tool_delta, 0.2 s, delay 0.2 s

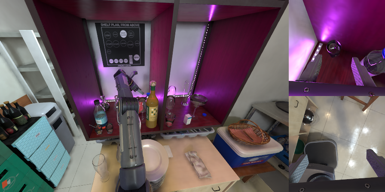R 451 334 -125, 15 99 9, 54 -1 -84, 110. L -28 388 753, 64 71 30, 39 4 -92, 56. Base. Head 58 30. Camera 839, 0 50 87, 100 0 0

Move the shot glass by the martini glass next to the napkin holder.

R500500500 L488493527500509499500 E500500
